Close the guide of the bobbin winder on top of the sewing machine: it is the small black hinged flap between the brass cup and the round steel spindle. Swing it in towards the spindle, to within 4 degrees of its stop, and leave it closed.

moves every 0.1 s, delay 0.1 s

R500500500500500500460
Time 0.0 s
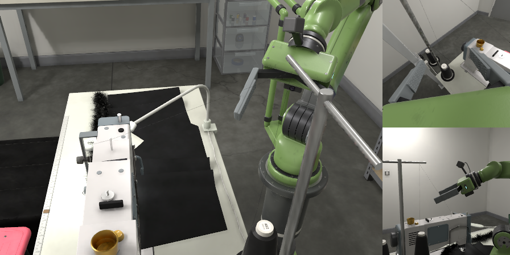C536 R532584365457545422411494545104

R494503500502502498460
R485508500504505496460
R475514499506509493460
R467518499508511490460
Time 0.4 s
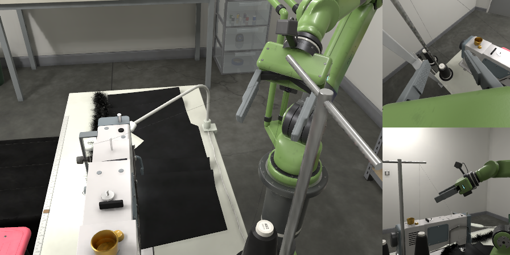C536 R528586365455549426413495549071

R462520499509512488460
R459522500510513488460
R456524500510513489465
R454525499509513489500
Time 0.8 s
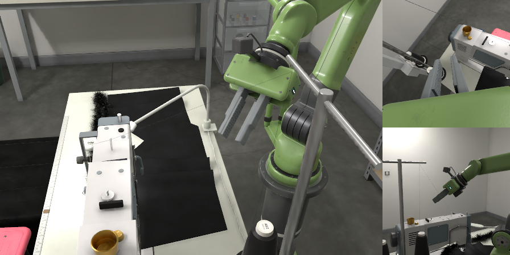C536 R513595365453566441422501563014

R452527499508513489500
R451528498508512490500
R450529498507511492500
R450529497506510494500
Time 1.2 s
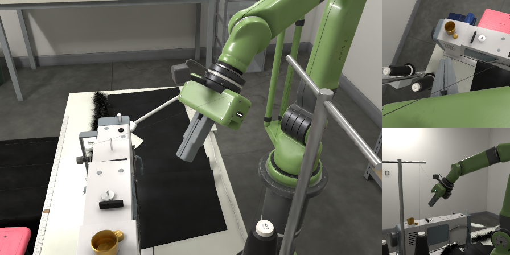C536 R494606364456579457435504576000

R452529497504508496500
R452530496503507498500
R458528496502505500500
R468522497501503501500
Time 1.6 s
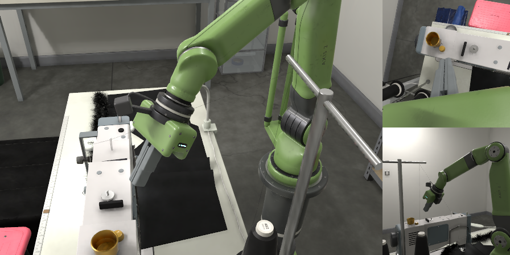C536 R474618362456584467444503583000

R481513498
R491505499500501501500
hold
hold
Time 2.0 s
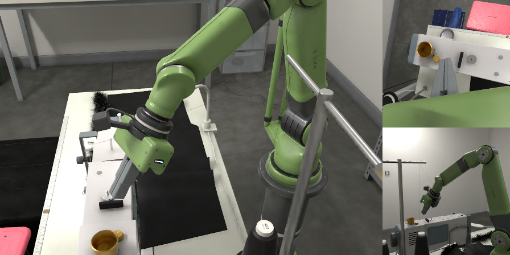C536 R467623362455584469446502584000

hold
hold
R493506499
R485514498501501500500
R479521498501501501500
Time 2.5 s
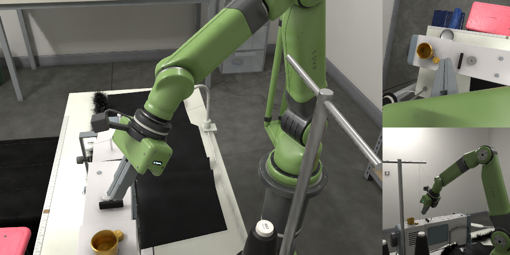C536 R465625361455583469446502584000

R479523499501501501500
R484522501
R490518502
R496511504500501501500
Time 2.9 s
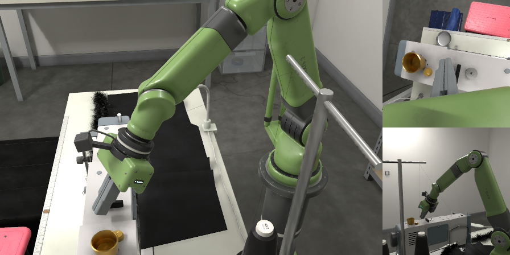C536 R458633361454584470447501585000

R498506507
R500502509
R500500509
R500500511
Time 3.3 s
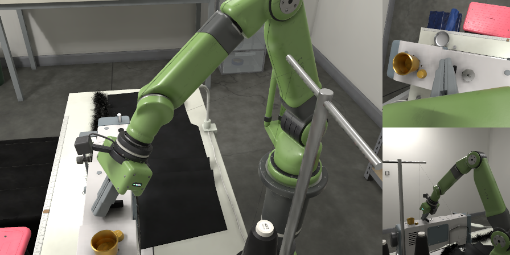C536 R457636363453583471447500585000

R501500512
R501500513
R501500507
R500500507
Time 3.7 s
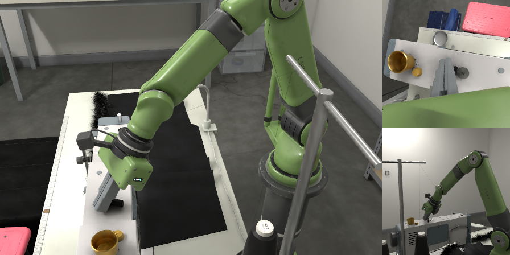C536 R457636366453583470447500585000

hold
hold
hold
R499499501
R499496498
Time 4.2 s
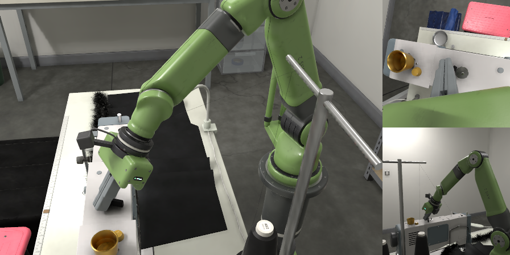C536 R457636366453583470447501585000

R502487497
R506477499501500500540
R511464502501500500540
R515456506500500500540
